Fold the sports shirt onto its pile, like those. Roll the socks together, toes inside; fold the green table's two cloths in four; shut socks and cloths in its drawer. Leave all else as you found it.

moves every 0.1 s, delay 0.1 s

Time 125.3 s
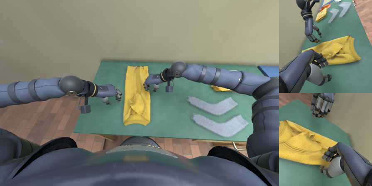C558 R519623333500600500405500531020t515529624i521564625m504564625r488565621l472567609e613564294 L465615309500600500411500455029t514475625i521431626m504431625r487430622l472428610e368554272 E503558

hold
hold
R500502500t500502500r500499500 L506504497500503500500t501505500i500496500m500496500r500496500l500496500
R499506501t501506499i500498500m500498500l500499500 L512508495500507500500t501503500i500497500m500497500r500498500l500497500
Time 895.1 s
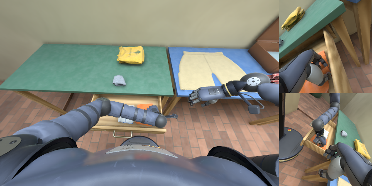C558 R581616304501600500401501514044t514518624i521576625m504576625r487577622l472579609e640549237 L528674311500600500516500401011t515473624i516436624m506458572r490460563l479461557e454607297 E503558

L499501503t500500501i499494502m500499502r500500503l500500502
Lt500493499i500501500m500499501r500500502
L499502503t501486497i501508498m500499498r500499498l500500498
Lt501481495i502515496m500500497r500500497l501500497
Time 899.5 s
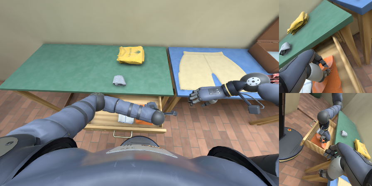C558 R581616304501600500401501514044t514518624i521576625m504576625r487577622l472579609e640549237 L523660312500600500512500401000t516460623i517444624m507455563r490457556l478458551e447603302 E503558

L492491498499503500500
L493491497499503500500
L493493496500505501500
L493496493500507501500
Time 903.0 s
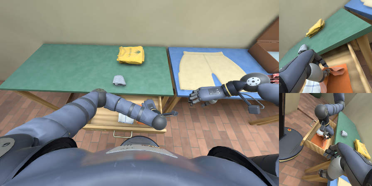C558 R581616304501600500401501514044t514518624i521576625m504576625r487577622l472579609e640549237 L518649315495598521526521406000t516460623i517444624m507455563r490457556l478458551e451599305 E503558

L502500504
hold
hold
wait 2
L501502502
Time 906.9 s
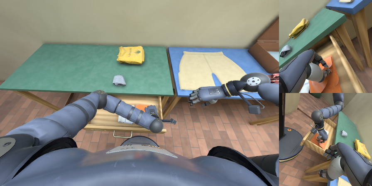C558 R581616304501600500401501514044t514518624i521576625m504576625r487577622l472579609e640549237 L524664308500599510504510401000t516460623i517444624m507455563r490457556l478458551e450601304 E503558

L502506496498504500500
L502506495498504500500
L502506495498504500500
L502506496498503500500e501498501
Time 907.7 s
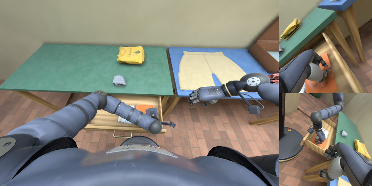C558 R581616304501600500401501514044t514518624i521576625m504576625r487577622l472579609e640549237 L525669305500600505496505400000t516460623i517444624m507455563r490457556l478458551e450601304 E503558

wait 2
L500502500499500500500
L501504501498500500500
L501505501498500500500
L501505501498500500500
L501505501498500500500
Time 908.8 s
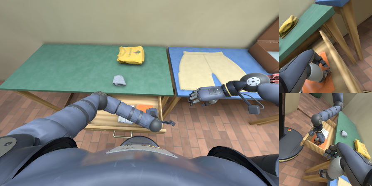C558 R581616304501600500401501514044t514518624i521576625m504576625r487577622l472579609e640549237 L526672305500600500496500400000t516460623i517444624m507455563r490457556l478458551e450602303 E503558

hold
L500500499t501490496i502510496
L500500498t500498499i500503499m500500502r500500503l501502502
L500500497t499507501i499495501m500501506r500503505l501502506
L500500497t499510502i498492502m500501506r500502505l501502507
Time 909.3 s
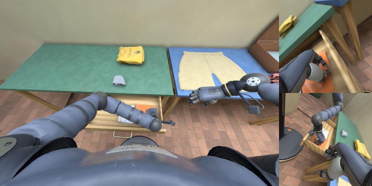C558 R581616304501600500401501514044t514518624i521576625m504576625r487577622l472579609e640549237 L526672305500600500496500400000t516460623i517444624m507455563r490457557l478459552e450602303 E503558

L500500498t499513502i498489502r500501503
L500500498t500508501i499494501m499500502r500500502l500500503
L500500497t500505500i500496500m499500502r500500502
L500500497r500500502
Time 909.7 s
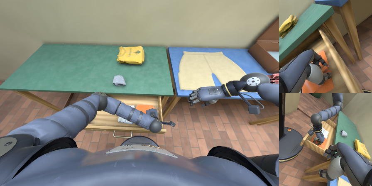C558 R581616304501600500401501514044t514518624i521576625m504576625r487577622l472579609e640549237 L526672304500600500496500400012t515472625i515434626m507456569r490459562l479461558e450602302 E503558

L500500497t500503500i500497500m500500502r500500502
L499500497m500500502r500500502
Lt500504500i500496500m500500502r500500502
L499500498m500500502
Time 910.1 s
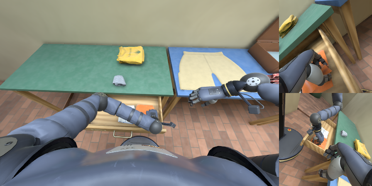C558 R581616304501600500401501514044t514518624i521576625m504576625r487577622l472579609e640549237 L526672302500600500495500400016t515475624i515432626m506456572r490460565l478461559e451603302 E503558

L500500497t500504500i500496500
L500500497m500501501
L500500497t500503500i500497500
L500500497t500503500i500497500
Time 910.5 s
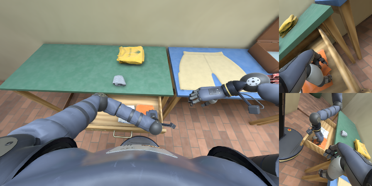C558 R581616304501600500401501514044t514518624i521576625m504576625r487577622l472579609e640549237 L526672302500600500496500400022t515479624i515428626m506456574r490460566l478461559e451603302 E503558

L500500497t500504500i499497500
L500500497t500503500
Li500499500
hold
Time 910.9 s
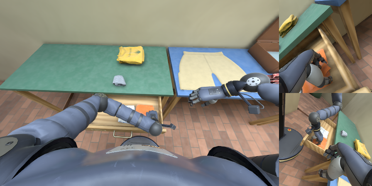C558 R581616304501600500401501514044t514518624i521576625m504576625r487577622l472579609e640549237 L526672300500600500496500400027t515482624i515424626m506457574r490460566l478461559e451604301 E503558

hold
hold
L500499501493500501500t501499500i500501500e498495505
L499497502487500501500i500502500
L499495503484500501500t500498500
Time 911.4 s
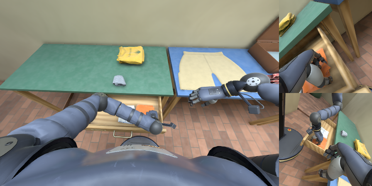C558 R581616304501600500401501514044t514518624i521576625m504576625r487577622l472579609e640549237 L526672300499600493496493400027t515482624i515424626m506457574r490460566l478461559e451603302 E503558

L499495502483500500500t500499500
L499497500484500500500t500494499i500506499r500500499
L499498498485500501500t500497500i500503500r500501500e495495505
L498498497485500501500t500495499i500506499r500500499
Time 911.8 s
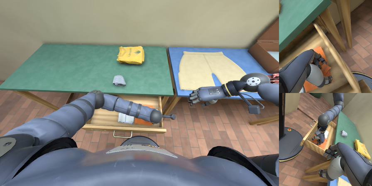C558 R581616304501600500401501514044t514518624i521576625m504576625r487577622l472579609e640549237 L526670299499595470496470405022t515479624i515428625m506457574r490460566l478461559e447601304 E503558

L498498498485500501500t500500501i500499500r500500501
L498499497491500500500
L499499495
L499500493
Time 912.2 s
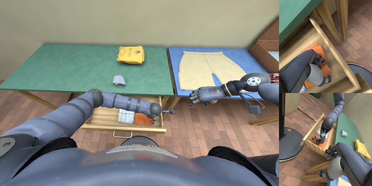C558 R581616304501600500401501514044t514518624i521576625m504576625r487577622l472579609e640549236 L525669297498589455496455411020t515478625i516428625m506457574r490460566l478461559e445600305 E503558

L499500493
L499501493
L499501493
L499500493
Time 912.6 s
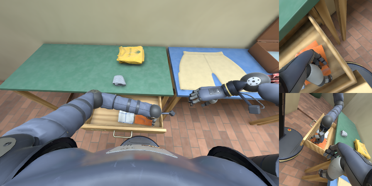C558 R581616304501600500401501514044t514518624i521576625m504576625r487577622l472579609e640549236 L524670295498589455496455411021t515478625i515428625m506457574r490460566l478461559e445600304 E503558

L499500494
L499500496499500500500
hold
hold
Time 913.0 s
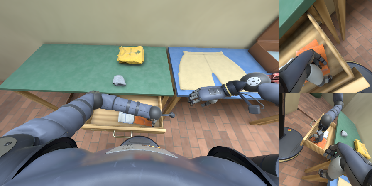C558 R581616304501600500401501514044t514518624i521576625m504576625r487577622l472579609e640549237 L524670293498589455496455411021t515478625i515428625m506457574r490460566l478461559e445601304 E503558

hold
L500495503
L500490506
L500488507
L500490507501501500500t500502499i500498500
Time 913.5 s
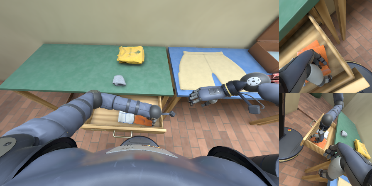C558 R581616304501600500401501514044t514518624i521576625m504576625r487577622l472579609e640549237 L524668294498589455496455411021t515478625i515428625m506457574r490460566l478461559e444600304 E503558

L501494505504504499500e500492506
L501498504508508498500t500503500i500497500
L501501502510510497500
L500502503510511497500t500503500i500497500
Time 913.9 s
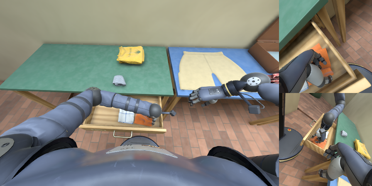C558 R581616304501600500401501514044t514518624i521576625m504576625r487577622l472579609e640549236 L524665296497592460490460409024t515480624i516426625m506457574r490460566l478461559e444598306 E503558

L500502503510511497500
L500502503510510497500t500504500i499497500
L500502502510510497500
L500502502510510497500t500504500i500497500
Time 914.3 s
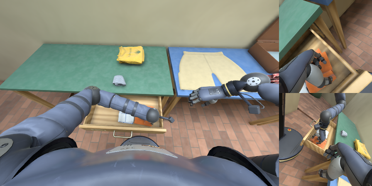C558 R581616304501600500401501514044t514518624i521576625m504576625r487577622l472579609e640549237 L525666298496597475474475407028t515483624i515423625m506457574r490460566l478461559e443597307 E503558

L500502502510510497500
L500501502510510497500t500503500i500497500
L499502503510510497500i500497500e496495503
L499502503509510497500t500502500
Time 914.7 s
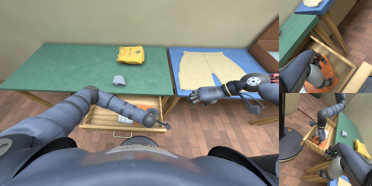C558 R581616304501600500401501514044t514518624i521576625m504576625r487577622l472579609e640549237 L525667300497599490459490409033t515487624i515420625m506457574r490460566l478461559e441596308 E503558

L500503502506506498500
L500504500
L500503500
hold
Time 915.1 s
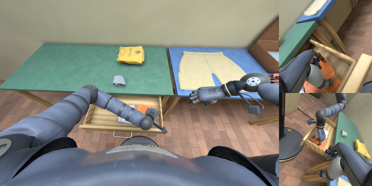C558 R581616304501600500401501514044t514518624i521576625m504576625r487577622l472579609e640549237 L525668301499600499451499413036t515488624i515418625m506457574r490460566l478461559e440595308 E503558

hold
L500503499500497500500t500501500i500499500
L501506498500494500500t500503500i500498500
L502507497500492500500i500498500
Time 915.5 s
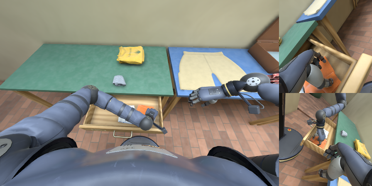C558 R581616304501600500401501514044t514518624i521576625m504576625r487577622l472579609e640549237 L525669301499600499452499412036t515489624i515418625m506457574r490460566l478461559e440596307 E503558

L502507497501493500500
L501506498501496500500i500499500
L500505499500498500500
L500503500
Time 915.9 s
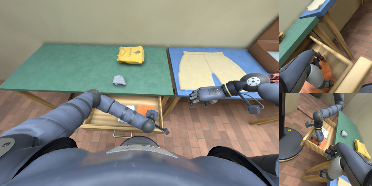C558 R581616304501600500401501514044t514518624i521576625m504576625r487577622l472579609e640549237 L525672300500600500460500408040t515491624i515416625m506457574r490460566l478461559e443600305 E503558

L500503500
L500504500
L499504500
hold
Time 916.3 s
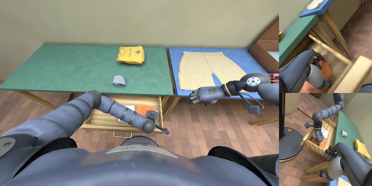C558 R581616304501600500401501514044t514518624i521576625m504576625r487577622l472579609e640549237 L526673300500600500461500408040t515492624i515416625m506457574r490460566l478461559e443601304 E503558

hold
Li500499500
L499502501t501501500i501498500
L499502502500499500500t501503500i501496500
Li501495500
L500502502499498500500t501504500i500494500
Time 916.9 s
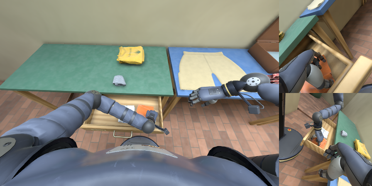C558 R581616304501600500401501514044t514518624i521576625m504576625r487577622l472579609e640549237 L526674300500600500461500408042t515493624i515415625m506457574r490460566l478461559e443601304 E503558

L500502502t500504500i499495500
L500502502t500505500i499494500
L499502502500499501500t500504500
L499502502500498501500t500505500i500494500
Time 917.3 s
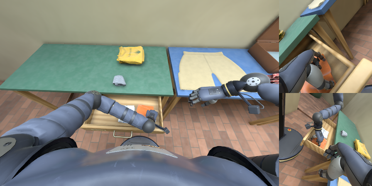C558 R581616304501600500401501514044t514518624i521576625m504576625r487577622l472579609e640549237 L526674301500600500463500407048t515497624i515410625m506457574r490460566l478461559e443601304 E503558

L499502502t500504500e502499501
L499501502500498500500t500505500i500496500e502498502
L500501502
L500501502t500504500i500497500
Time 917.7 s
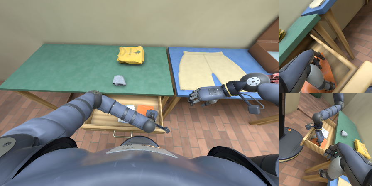C558 R581616304501600500401501514044t514518624i521576625m504576625r487577622l472579609e640549237 L526674302500600500465500406056t515501624i515404625m506457574r490460566l478461559e444601304 E503558

L500501502499499500500t500503499
L499501502499498500500t500502500
L499501502500498500500t499500500
L499501502t500494501i500505501r500500499
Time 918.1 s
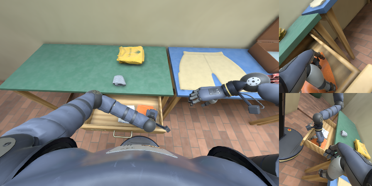C558 R581616304501600500401501514044t514518624i521576625m504576625r487577622l472579609e640549237 L526674302500600500467500406060t515504624i515402625m506457574r490460566l478461559e444601304 E503558

L500501502t500489501i500510501m500500497r500500497l501500498
Lt501484502i501516502
Lt500487501m500500497r500500497l501500497
Lt500493500i500507500m500500497r500500497
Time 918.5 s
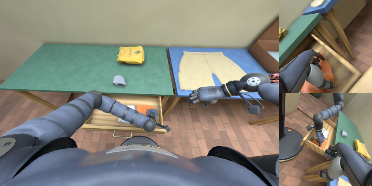C558 R581616304501600500401501514044t514518624i521576625m504576625r487577622l472579609e640549237 L526673303500600501468501405049t515497625i515409626m506457572r490460564l479461558e444601304 E503558

Lt500500499i500500499m500500497r500500497l501500498
Lt500504499i500497499m500500497r500500497l500500498
Lt500502499i500499499m500500497
Lm500499499r500499499l500499499
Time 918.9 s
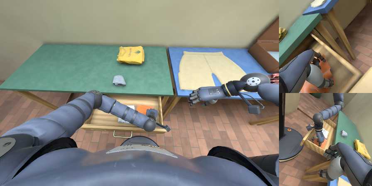C558 R581616304501600500401501514044t514518624i521576625m504576625r487577622l472579609e640549237 L526673303500600501468501405042t515492625i515414626m506457568r490460561l479460555e444601304 E503558

Lm500500501l500499500
Lm500500502r500499501l500500501
Lt500504500i500496500m500500503r500500502l500500502
L499501501500499500500t500506500i500495500m500500505r500500504
Lt500513500i500488500m500500506r500501505l500500502
Lt500507500i499494500m500500504
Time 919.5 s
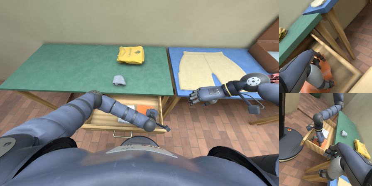C558 R581616304501600500401501514044t514518624i521576625m504576625r487577622l472579609e640549237 L526673303500600501468501405047t515495624i515410626m506456570r490459562l478460556e444601304 E503558

L500501501499499500500t501511499i500490499l500500502
Lt500509498i500492498
L500500501t500509498i500491498
L500500501t500507498i500494498l500501501
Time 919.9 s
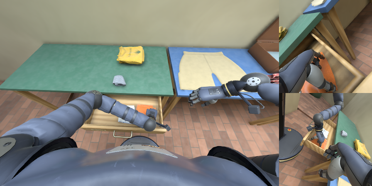C558 R581616304501600500401501514044t514518624i521576625m504576625r487577622l472579609e640549237 L526674304500600500469500405065t515508624i515398625m506456574r490460566l478460558e444601304 E503558

L500500501500499500500t500501500
L500500501i500499500
Li500502501l501500501
L500499501
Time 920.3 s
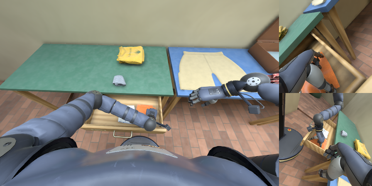C558 R581616304501600500401501514044t514518624i521576625m504576625r487577622l472579609e640549237 L526674304500600500470500405073t515512623i515393623m506456574r490460566l478461559e444601304 E503558

hold
hold
hold
L499495500
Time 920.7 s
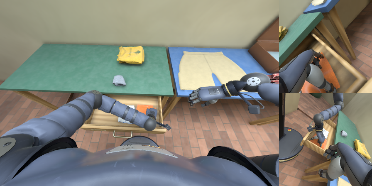C558 R581616304501600500401501514044t514518624i521576625m504576625r487577622l472579609e640549237 L526673304500600500470500405070t515511623i515396624m506456574r490460566l479461560e444601304 E503558

L499490501
L499488501
L498487502
L495480503500503500500e493487509
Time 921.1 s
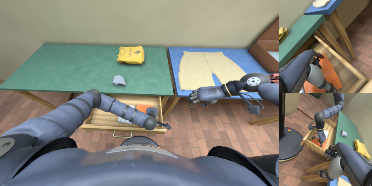C558 R581616304501600500401501514044t514518624i521576625m504576625r487577622l472579609e640549237 L525669304500600500470500405070t515511623i515396624m506456574r490460566l479461560e443600305 E503558

L491473505500506500500e487480514
L489469507500508500500
L489468507500508501500
L490468506500508500500
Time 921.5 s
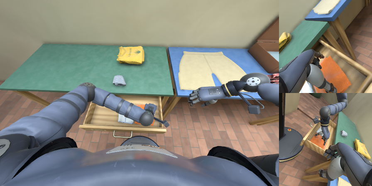C558 R581616304501600500401501514044t514518624i521576625m504576625r487577622l472579609e640549237 L522658307500600500462500408070t515511623i515396624m506456574r490460566l479461560e438593309 E503558

L488469506500509500500e480474511
L479473507500513500500e470468510
L470477509500516500500
L465480509500517500500
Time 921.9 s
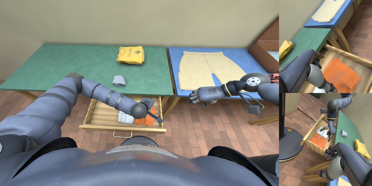C558 R581616304500600500401500514044t514518624i521576625m504576625r487577622l472579609e640549237 L514646310500600501447500415070t515511623i515396624m506456574r490460566l479461560e428582314 E503558

L465480509500517500500
L465479509499518500500
L466479509499518500500e456457487
L466479509499517500500e460456484
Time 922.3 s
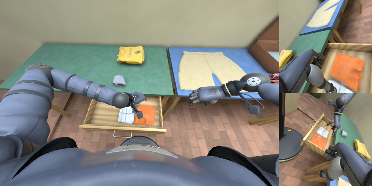C558 R581616304501600500401501514044t514518624i521576625m504576625r487577622l472579609e640549237 L500637314500600500427500432070t515511623i515396624m506456574r490460566l479461560e407567312 E503558

L465481509500517500500e465457481
L462485511500517500500e467459478
Re500499500 L459489513499516500500e470463475
L459492514499515500500e474471474
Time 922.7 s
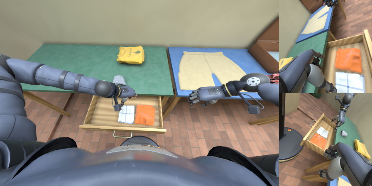C558 R581616304501600500401501514044t514518624i521576625m504576625r487577622l472579609e640549237 L484630318500600500412500452070t515511623i515396624m506456574r490460566l479461560e391549303 E503558

L461493513500514500500e481474477
L465493512500513500500e488476482
L469494512500512501500e486489482
L473495510500511501500e483508480
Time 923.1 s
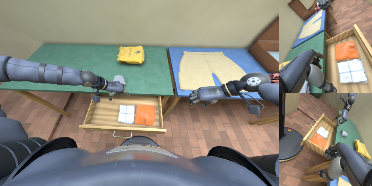C558 R581616304501600500401501514044t514518624i521576625m504576625r487577622l472579609e640549237 L468626323500600500404500470070t515511623i515396624m506456574r490460566l479461560e382537293 E503558

L482497505500507500500
L492499501
hold
hold
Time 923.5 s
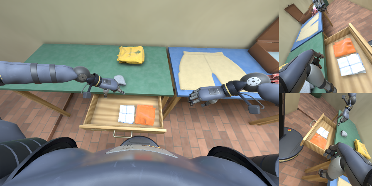C558 R581616304501600500401501514044t514518624i521576625m504576625r487577622l472579609e641549237 L462625325500600500402500478070t515511623i515396624m506456574r490460566l479461560e378540287 E503558

hold
hold
Li500498500m500500501
Lt500506498i502492497m499497510r500500504
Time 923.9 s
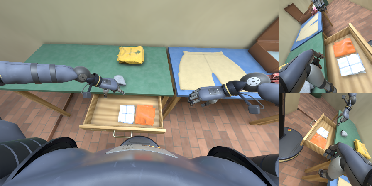C558 R581616304501600500401501514044t514518624i521576625m504576625r487577622l472579609e640549237 L462625325500600500402500478070t515511623i515396624m506456574r490460566l479461560e377540287 E503558

Lt500514493i504483491m498479531r498492526l501502511
Lt500520487i505479486m498439539r496461547l497485537
Lt502519486i504482486m499425525r496422538l492445542
Lt501512489i503489490m500433503r499417513l490418516
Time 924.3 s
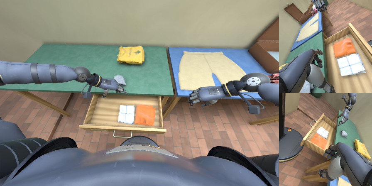C558 R581616304501600500401501514044t514518624i521576625m504576625r487577622l472579609e640549237 L462625325500600500402500478096t515528614i519378614m504422614r489443604l478458585e377540287 E503558

Lt499506494l492429489
Lm500486494r501478490l497463479
Lt499501499r500493496l500488489
L499500508500501500500t500499500i500501500m500499500r500501501l501498498
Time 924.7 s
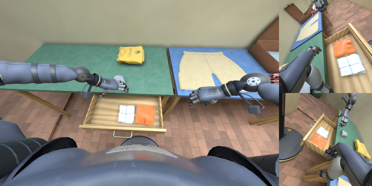C558 R581616304501600500401501514044t514518624i521576625m504576625r487577622l472579609e640549237 L462625325500600500402500478096t515536606i521370607m504370608r487371606l469378586e377540287 E503558

L498501524500503500500t500496504i500503502m500502502e506512509
L498502537500504500500t500495505i500505505m500505505r500505504l501503503
L498502541500504500500i500504504r500504503l501503503
L498501542500505500500t500497503i500504503m500505504r500504504l501502503
